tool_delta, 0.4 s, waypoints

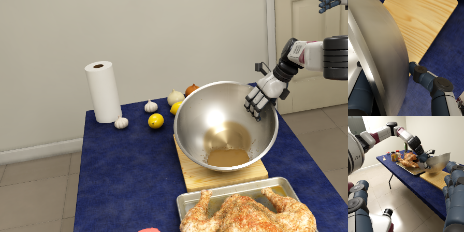R 545 478 1662, -44 7 -89, -90 0 44, 126, tips 0 -75 145, 23 74 147, 0 74 147, -23 74 147. L 173 689 1318, -51 84 17, 75 35 56, 0, tips 0 11 145, 23 -10 146, 0 -4 146, -23 -4 144. Camera 858, -6 45 89, 99 13 0

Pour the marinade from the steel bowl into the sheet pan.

R500500500 L505487487496513483500t500477486i500506498m500508497r500503498
